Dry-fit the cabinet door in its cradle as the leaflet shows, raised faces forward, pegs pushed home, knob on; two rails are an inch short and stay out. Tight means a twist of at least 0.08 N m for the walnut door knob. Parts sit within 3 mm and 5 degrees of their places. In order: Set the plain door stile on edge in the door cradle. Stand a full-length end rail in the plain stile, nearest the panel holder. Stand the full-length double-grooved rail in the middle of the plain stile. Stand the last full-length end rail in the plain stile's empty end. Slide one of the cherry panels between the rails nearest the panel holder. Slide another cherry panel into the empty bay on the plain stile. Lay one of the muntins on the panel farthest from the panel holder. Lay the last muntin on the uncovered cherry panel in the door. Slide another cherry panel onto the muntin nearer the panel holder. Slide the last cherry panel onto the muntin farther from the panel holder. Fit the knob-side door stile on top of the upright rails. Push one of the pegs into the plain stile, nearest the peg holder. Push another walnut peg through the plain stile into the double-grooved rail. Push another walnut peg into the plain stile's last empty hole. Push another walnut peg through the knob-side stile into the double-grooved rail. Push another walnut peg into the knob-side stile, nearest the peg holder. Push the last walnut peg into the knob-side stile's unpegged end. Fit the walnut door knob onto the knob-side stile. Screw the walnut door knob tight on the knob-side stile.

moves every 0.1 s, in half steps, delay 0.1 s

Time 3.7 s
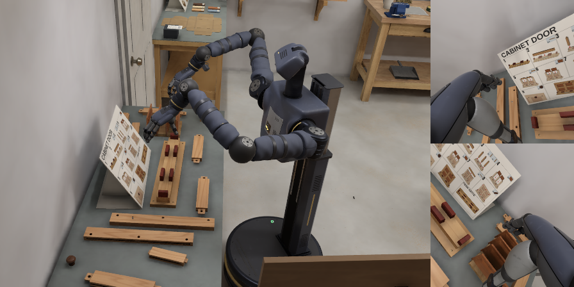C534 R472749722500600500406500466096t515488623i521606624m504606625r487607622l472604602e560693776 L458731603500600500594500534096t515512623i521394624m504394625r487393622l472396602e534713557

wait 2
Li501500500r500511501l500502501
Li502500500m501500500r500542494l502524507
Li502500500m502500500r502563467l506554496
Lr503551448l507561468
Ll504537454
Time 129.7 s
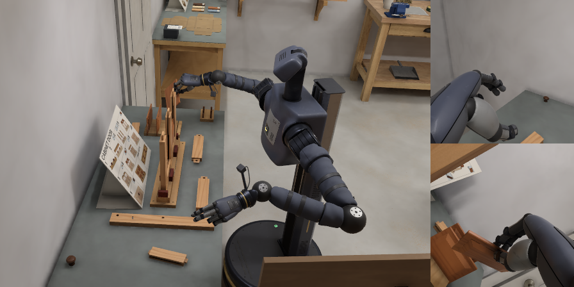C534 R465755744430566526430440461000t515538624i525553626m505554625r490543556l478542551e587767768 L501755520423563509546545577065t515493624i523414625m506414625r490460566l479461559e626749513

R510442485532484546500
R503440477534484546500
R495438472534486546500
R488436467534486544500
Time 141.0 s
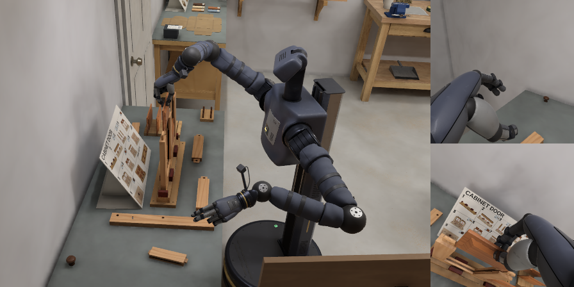C534 R460708626502600500400502505001t515538625i523554626m507554625r490543556l478542551e502683701 L501756519423563509546545577065t515493624i523414625m506414625r490460566l479461559e626749513

Rt501522491i498489496m498490495
hold
hold
hold
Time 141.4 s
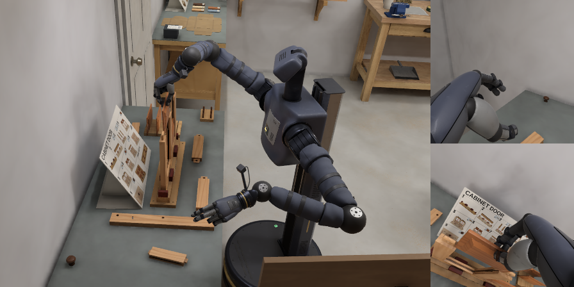C534 R460708626502600500400502505001t515538624i523554626m505554625r490543556l478542551e502683701 L501756519423563509546545577065t515493624i523414625m506414625r490460566l479461559e626749513

R500502500
R500504500
R500506502
R500506502
R500508500
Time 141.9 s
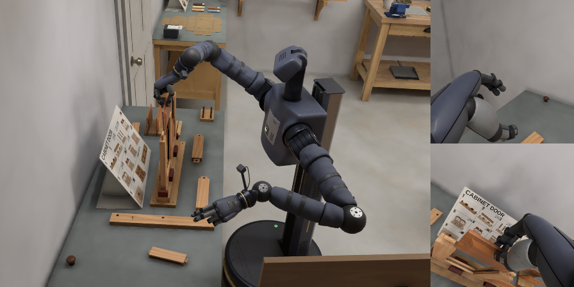C534 R460710626502600500400502505001t515538624i523554626m505554625r490543556l478542551e502683701 L501756519423563509546545577065t515493624i523414625m506414625r490460566l479461559e626749513

R500508500
R500508500
R500512500
R498500500500500500500
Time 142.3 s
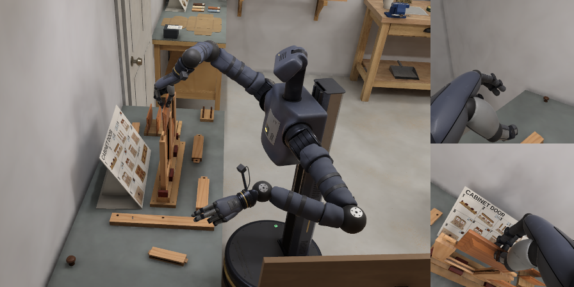C534 R460710626501600500400501505000t514539624i523554626m505554625r490543556l478542551e502683701 L501755519423563509546545577065t515493624i523414625m506414625r490460566l479461559e626749513

R498500500
hold
hold
hold
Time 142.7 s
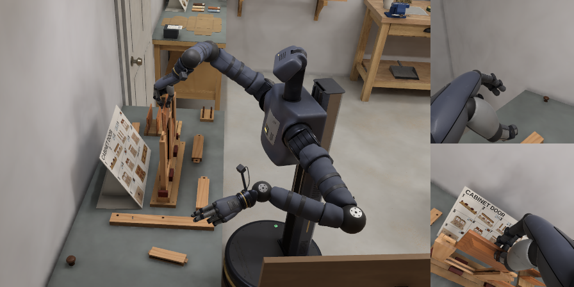C534 R460710626501600500400501505001t514538624i523554626m505554625r490543556l478542551e502683701 L500756519423563509546545577065t515493624i523414625m506414625r490460566l479461559e626749513

hold
R500496500
R500490500
R502484500
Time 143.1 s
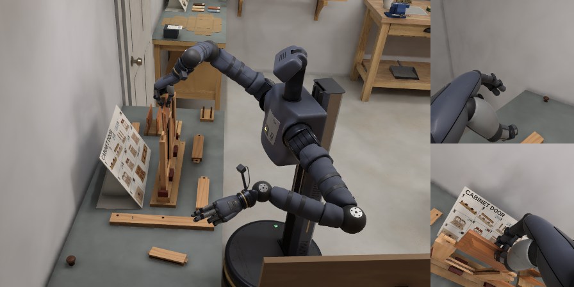C534 R460709626501600500400501505001t514538624i523554626m505554625r490543556l478542551e502683701 L500756519423563509546545577065t515493624i523414625m506414625r490460566l479461559e626749513

R502484500
R500488500
R500494502
hold
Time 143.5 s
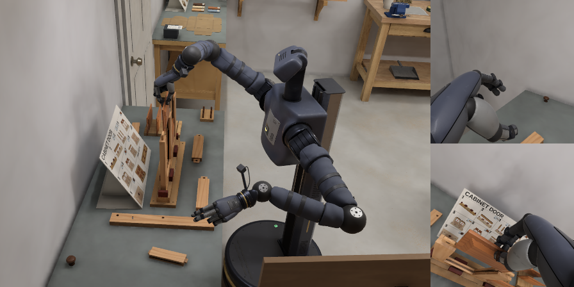C534 R460707626501600500400501505001t514538624i523554626m505554625r490543556l478542551e502682701 L501756519423563509546545577065t515493624i523414625m506414625r490460566l479461559e626749513

hold
R500498500t501521491i498488495
hold
hold
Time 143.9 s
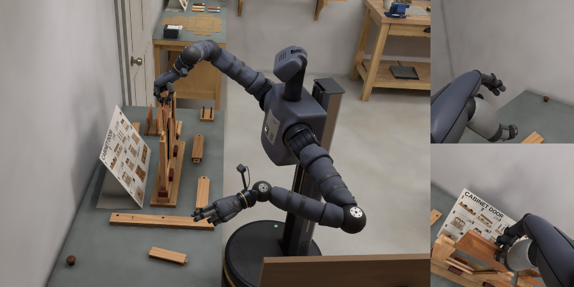C534 R460707626501600500400501505001t514538624i524553626m505554625r490543556l478542551e502682701 L501756519423563509546545577065t515493624i523414625m506414625r490460566l479461559e626749513

Ri498490496
hold
hold
R502504500502504502500
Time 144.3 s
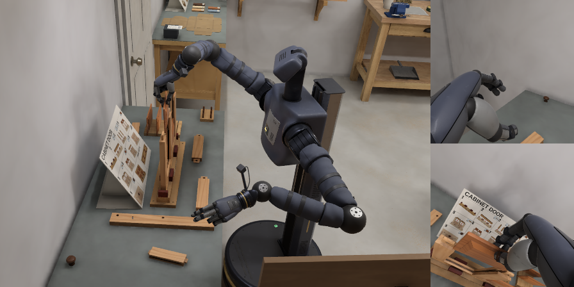C534 R460707626501600500400501506000t514538624i525552626m505554625r490543556l478542551e502682701 L501756519423563509546545577065t515493624i523414625m506414625r490460566l479461559e626749513

R502506498502508504500
R501506496502508504500
R502504498
R500502500502502502500
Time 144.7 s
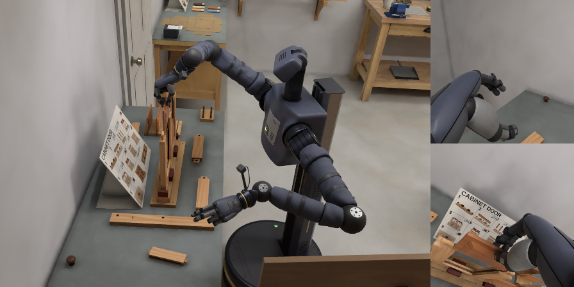C534 R460708626499600501400499510000t514538624i525552626m505554625r490543556l478542551e503682699 L501756519423563509546545577065t515493624i523414625m506414625r490460566l479461559e626749513

hold
hold
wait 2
R502500500t503522492i496490496
hold
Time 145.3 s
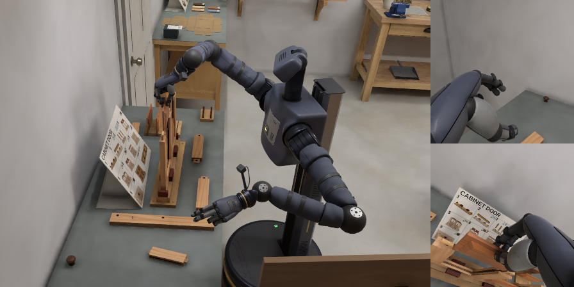C534 R460708626498600502401498510001t514538624i525553626m505554625r490543556l478542551e503682699 L501756519423563509546545577065t515493624i523414625m506414625r490460566l479461559e626749513

R500500500500502500500
hold
R500502500500502500500i498488495
R500504500
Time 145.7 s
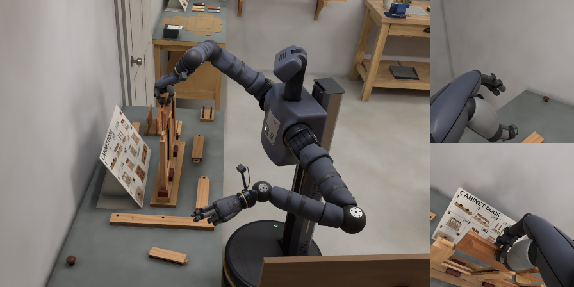C534 R460709626498600502401498512001t514538625i524553626m505554625r490543556l478542551e503682698 L501756519423563509546545577065t515493624i523414625m506414625r490460566l479461559e626749513

R500506500
R500508500
R500508502
R500508502
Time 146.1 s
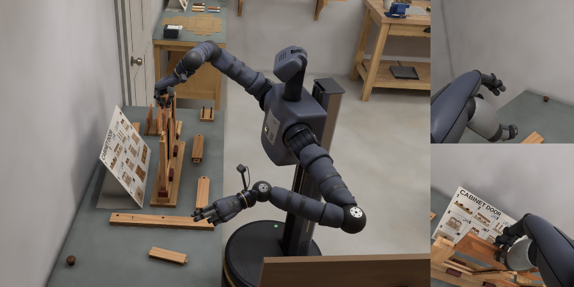C534 R460710625498600502401498512000t514538625i525552626m505555625r490543556l478542551e502682699 L501756519423563509546545577065t515493624i523414625m506414625r490460566l479461559e626749513

R500510500
R500512500
R500508500
Rt504522491i496489495
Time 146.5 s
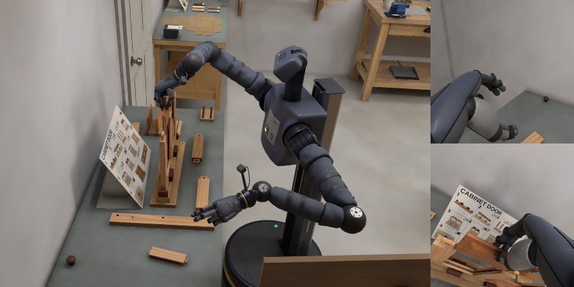C534 R460713626498600502401498512000t514538625i525552626m505555625r490543556l478542551e502683699 L501756519423563509546545577065t515493624i523414625m506414625r490460566l479461559e626749513

hold
hold
hold
R500524502
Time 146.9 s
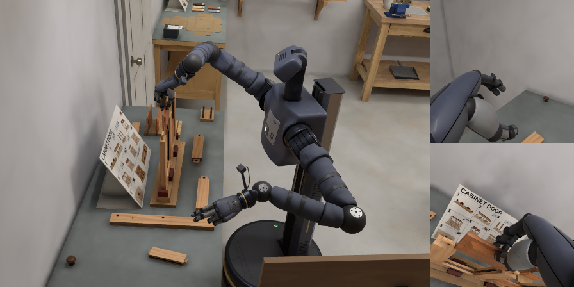C534 R460713625498600502401498512000t514538625i525553626m505555625r490543556l478542551e502683699 L501756519423563509546545577065t515493624i523414625m506414625r490460566l479461559e626749513

R502548502498502500500
R500560502
R500564502
R500568500
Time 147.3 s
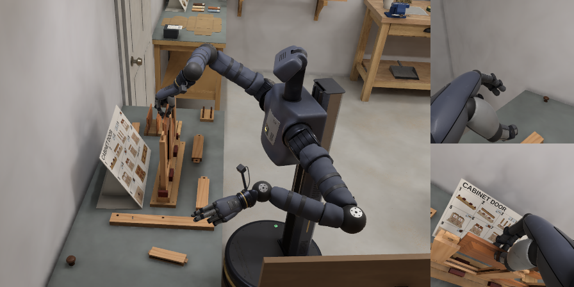C534 R460725626498600501401498513000t514538625i525552625m505555625r490543556l478542551e499688701 L501756519423563509546545577065t515493624i523414625m506414625r490460566l479461559e626749513

R500568500
R500568500
R502568500
R502568500t505522491i496488495
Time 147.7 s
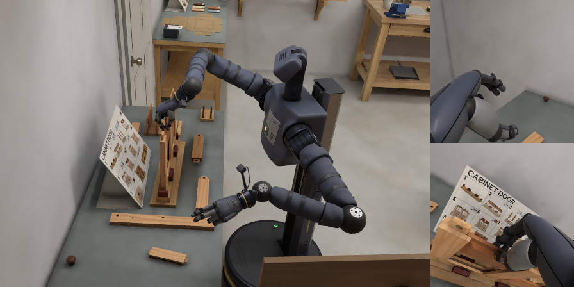C534 R460740626498600501401498513000t514538625i525552625m505555625r490543556l478542551e496695702 L501756519423563509546545577065t515493624i523414625m506414625r490460566l479461559e626749513

R500566500
R500566502
R500564500
R502556500
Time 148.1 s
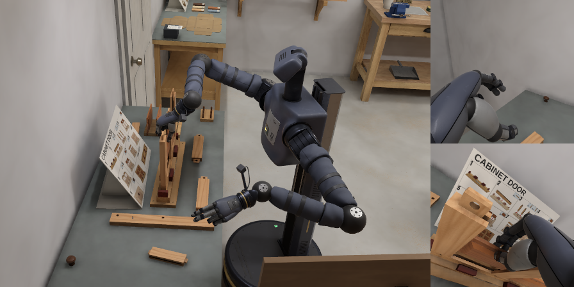C534 R460755626498600501401498513000t514538625i524553626m505555625r490543556l478542551e493701703 L501756519423563509546545577065t515493624i523414625m506414625r490460566l479461559e626749513

R502548500
R500540502
R500530500
R502522500
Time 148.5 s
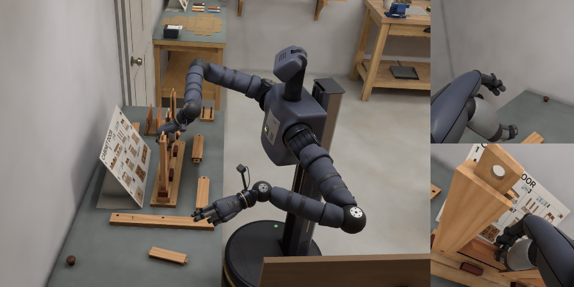C534 R460764626498600501401498513000t514538625i524553626m505555625r490543556l478542551e491706702 L501756519423563509546545577065t515493624i523414625m506414625r490460566l479461559e626749513

R502516500
R500512500
R500510500
hold
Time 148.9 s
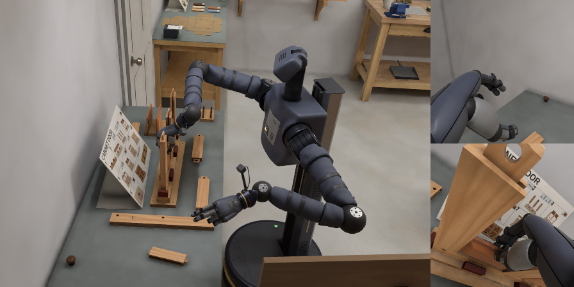C534 R460767625498600501401498513000t514538625i524553626m505555625r490543556l478542551e491707702 L501756519423563509546545577065t515493624i523414625m506414625r490460566l479461559e626749513

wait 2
Rt504517494i497490496m501492496
R500502502t501506499i499497499m500497499
Rt500499500i500501500m500501500
Rt500498500i500502500m499502500
Rt500497500i500503500m499503500
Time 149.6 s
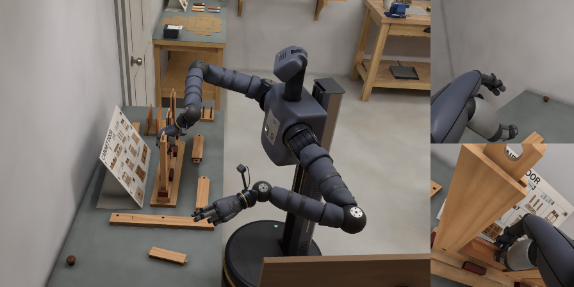C534 R460767626498600501401498513005t514536625i524554626m505556626r490543556l478542551e491707702 L501756519423563509546545577065t515493624i523414625m506414625r490460566l479461559e626749513

R500502500t500496500i500504500m499504500
Rt501489499i500513499m500512499r500500503l500499504
Rt501483499i500518499m501519499r500499504l500499503
Rt501479500i500522500m501522500r500498507l501498506
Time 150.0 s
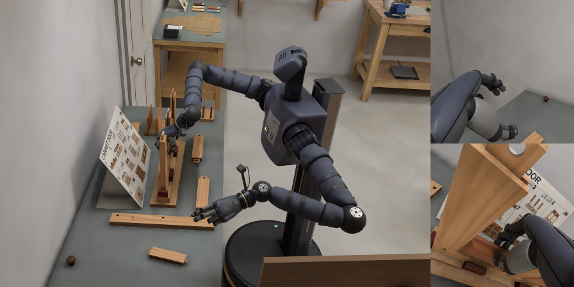C534 R460768626498600501401498513026t515526624i524566625m505568625r490542558l478541553e491707702 L501756519423563509546545577065t515493624i523414625m506414625r490460566l479461559e626749513

Rt500485500i500516500m501514500r500499504l500500503
Rt500492500r500501504l500500503
Rr500500502l500500502
Rr500500502
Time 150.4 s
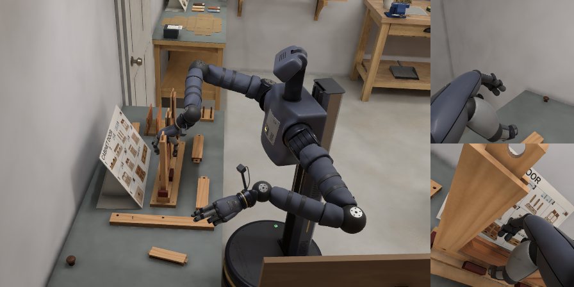C534 R460768626498600501401498513056t515511624i524582625m506582625r490541564l478540558e491707702 L501756519423563509546545577065t515493624i523414625m506414625r490460566l479461559e626749513

Rm501500500
Rr500499501l501500501
hold
R500496500r500499501
R500472500l500499501
R500442500
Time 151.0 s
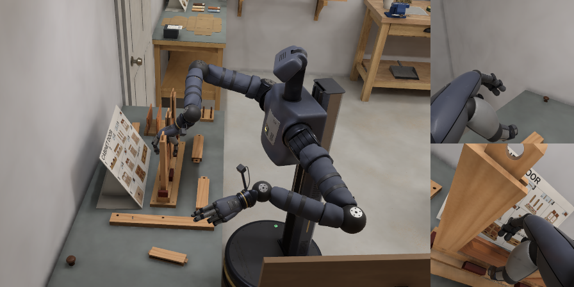C534 R460765625498600501401498513056t515511624i524582625m507582625r490540566l479539559e491706702 L500756519423563509546545577065t515493624i523414625m506414625r490460566l479461559e626749513

R500414502
R502400500
R500394500
R500398500500498498500
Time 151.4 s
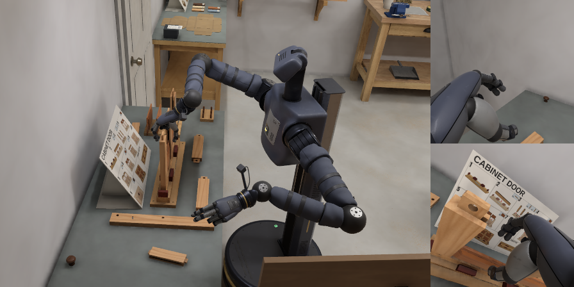C534 R460745626498600501401498513056t515511624i524582625m507582625r490540566l478539560e495697703 L501756519423563509546545577065t515493624i523414625m506414625r490460566l479461559e626749513

R498414500495498495500
R496434502489500489500
R494460503482502482500
R492484503475502475500
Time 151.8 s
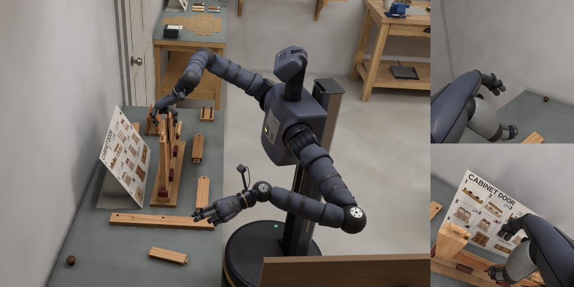C534 R460730625507600493401508512056t515511624i524582625m507582625r490540566l478539560e497693705 L501756519423563509546545577065t515493624i523414625m506414625r490460566l479461559e626749513

R488500503466500468500
R488504503461500463500
R489502505459502459500
R487500506459504459500
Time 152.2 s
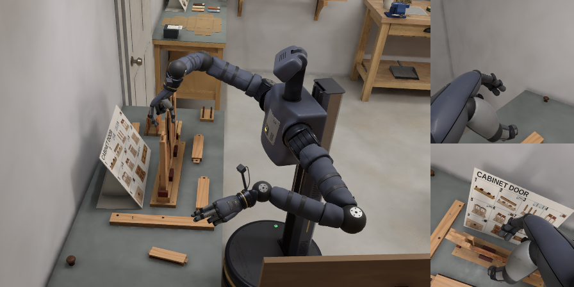C534 R459729625533588466408537507056t515511624i524582625m507582625r490540566l478539560e494702712 L501756520423563509546545577065t515493624i523414625m506414625r490460566l479461559e626749513

R485496508459506459500
R485492510459508459500e496540529
R484486514461512461500
R482480518463516460500
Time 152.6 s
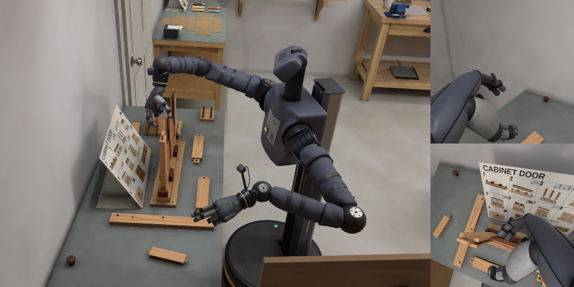C534 R456726626554560440424565496056t515511624i524582625m507582625r490540566l478539560e493711718 L501756519423563509546545577065t515493624i523414625m506414625r490460566l479461559e626749513

R480472521462518458500
R479466523464520458500
R477464527466522458500
R477462529466524458500
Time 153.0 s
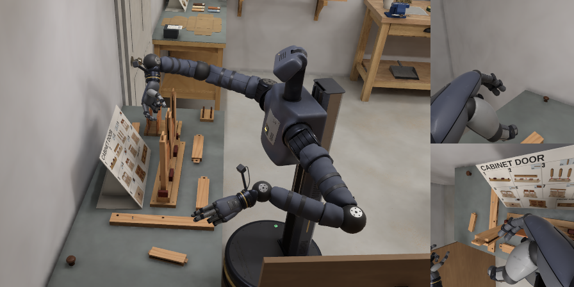C534 R452718630556523420447584486056t515511624i524582625m507582625r490540566l478539560e493718723 L501756519423563509546545577065t515493624i523414625m506414625r490460566l479461559e626749513

R476462533467526460500
R475464537467526460500
R471468542467526460500
R467472544467526462500
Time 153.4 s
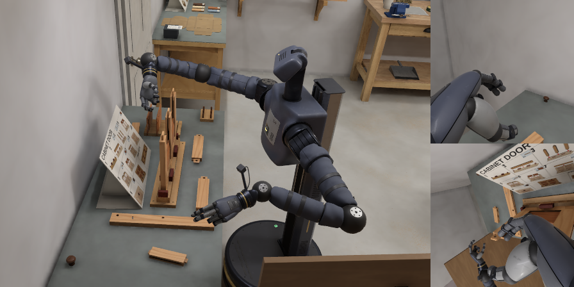C534 R445708638540486409470591472056t515511624i524582625m507582625r490540566l478539560e495724730 L501756519423563509546545577065t515493624i523414625m506414625r490460566l479461559e626749513

R466474551465528462500
R465476555465528462500
R461478559467528462500
R461480561467530464500e528518545
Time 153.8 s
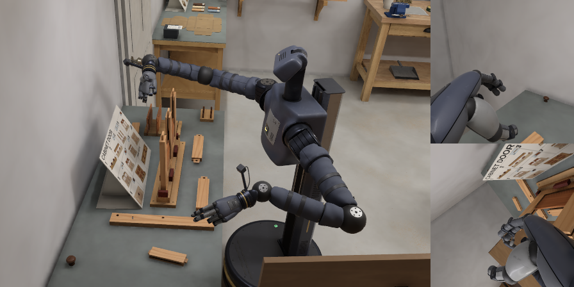C534 R436702650511455412489588453056t515511624i524582625m507582625r490540566l478539560e500731739 L501755520423563509546545577065t515493624i523414625m506414625r490460566l479461559e626749513

R460482564467530464500e530520543
R463484559469528466500e529520537
R476492537479518478500
hold
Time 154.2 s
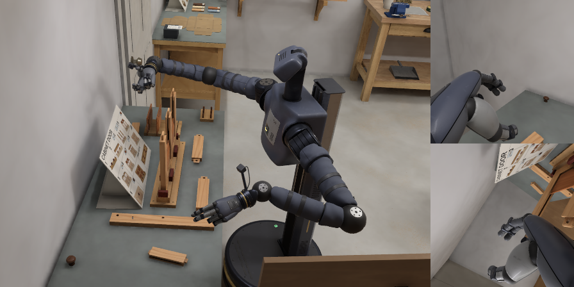C534 R427698662482438424498578437056t515511624i524582625m507582625r490540566l478539560e505735747 L501755520423563509546545577065t515493624i523414625m506414625r490460566l479461559e626749513

hold
hold
hold
hold
